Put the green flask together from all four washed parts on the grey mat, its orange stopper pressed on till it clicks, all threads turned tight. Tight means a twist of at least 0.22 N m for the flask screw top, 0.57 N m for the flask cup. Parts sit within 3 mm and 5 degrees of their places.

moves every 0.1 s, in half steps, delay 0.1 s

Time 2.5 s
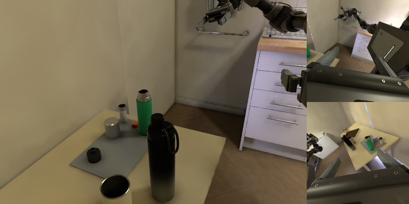C529 R554546503441536428434529569110e651549538 L573540347530519594595495470110e579575248

hold
B504500496
B515500485
B529499470
R493504505 B542498456
B552497446
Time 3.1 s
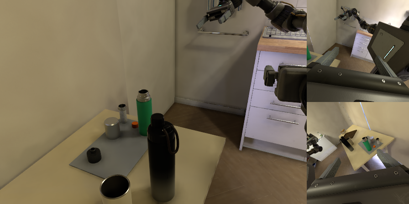C529 R555545510436536432438529573110e652549539 L564539353535519592593496465110e568575252

L495502506 B558497441
R501502501 B561497438
B561497438
B554497443
L503498500 B546498451
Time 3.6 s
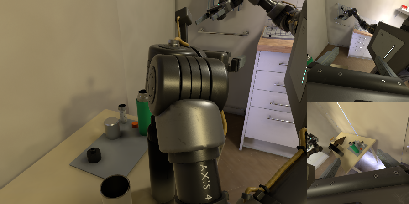C529 R556546537423536447456529585110e658549543 L530540382555519581583495445110e514575282

B533499466
B520499481
R504494493 B507500495
L504498493 B500500511
R501496496 B499500525
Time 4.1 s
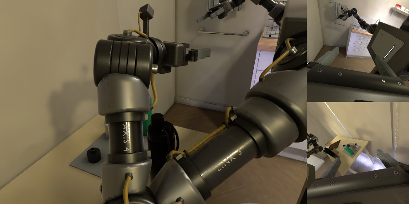C529 R557546548419536454463529588110e661549545 L519540396562519576578495438110e489575301

R497498497 L500500497 B500500537
L496502499 B500500548
R494502500 B500500559
B500500567
R500498497 B499500573
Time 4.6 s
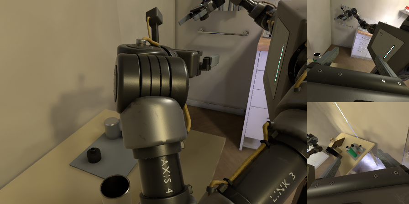C529 R532546536428536441449529581110e638549551 L520540380548519586588495452110e504575284

L500500497 B499500576
B500500578
B501500577
B500500573
B500500566
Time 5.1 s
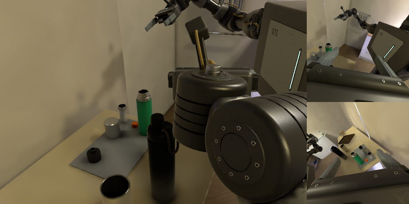C529 R494546508447536423428529563110e593548552 L527540354522519596598495479110e538575258

R503498500 B500500560
B500500549
R501500501 L500500503 B500500537
R502500504 B500500525
B500500512
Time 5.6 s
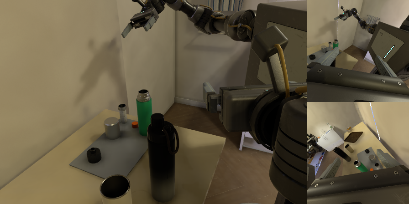C529 R475546484462536415418529549110e561548544 L536540339504519598600495497110e567575246

R502500504 L500498503
hold
L499500501
hold
hold
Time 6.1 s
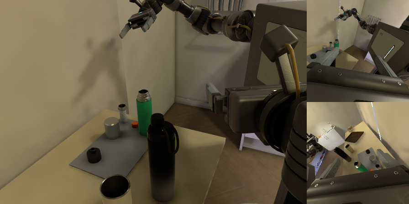C529 R474546483463536414417529548110e558549543 L536540339503519598600495498110e569575245

hold
hold
R494512492 L494500516497498500500
R485528481 L483500536497494500497
R473552467 L469498564494488500500
R463572455 L457498588492482500495
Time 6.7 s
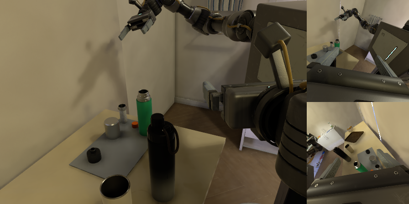C529 R473548481463536414417529548110e558549543 L535540342501520598600495500110e566575247

R457584447e477520490 L450498604492478500500
R455586445 L449500608492476500500
R455586442 L449500608494476500500
R457586444503504497495 L455504608494476500496
R466582455509510484500 L463518608496476502500e423458581
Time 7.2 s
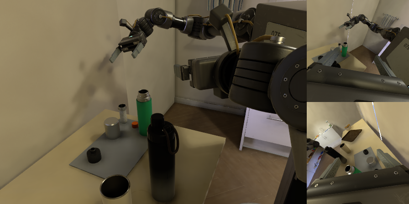C529 R462570467463536414417529548110e550557539 L522539369483527595598496518105e539568264

R476572470517518472486 L473532606497474503500e435462579
R487562488525532458500 L483544604497474503500e440470586
R496554502532542451492 L491550601499476504495e446482600
R500550508535550450500e450476478 L493554602502476504500e455486608
R500550511535558453491e444462475 L491556601502476504500e461500619
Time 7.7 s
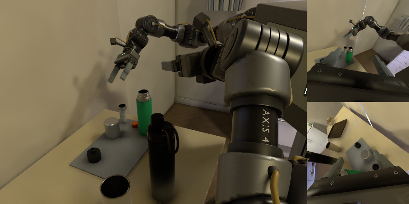C529 R457590461461565435446541573088e535562531 L515550400461529587591499541096e519559294

R501548514535564459500e438452470 L488560595502476504500e477536625
R502544513534564466491e430452460 L487564588504478504497e505582616
R500534511529554478500e439454460 L484560564504482504500e529612575
R500524508524544486500e449450467 L482554540503486503500e551636542
R503522506522540491500e456440468 L481550526503490503500e585658529
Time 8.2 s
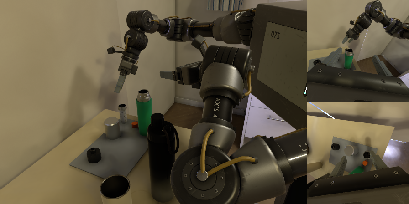C529 R457601464461589475500527596070e522552524 L512564421446525580583500556093e518573316

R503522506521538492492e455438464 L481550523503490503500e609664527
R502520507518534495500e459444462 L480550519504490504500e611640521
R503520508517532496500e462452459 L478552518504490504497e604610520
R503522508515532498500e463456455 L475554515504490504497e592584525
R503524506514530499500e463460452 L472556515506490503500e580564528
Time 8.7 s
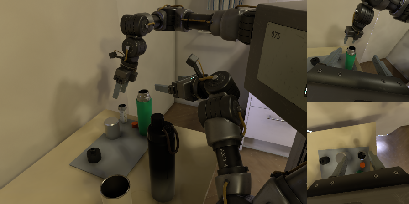C529 R457606466463593504533509594062e511538515 L507577428438522576578501563093e542608323

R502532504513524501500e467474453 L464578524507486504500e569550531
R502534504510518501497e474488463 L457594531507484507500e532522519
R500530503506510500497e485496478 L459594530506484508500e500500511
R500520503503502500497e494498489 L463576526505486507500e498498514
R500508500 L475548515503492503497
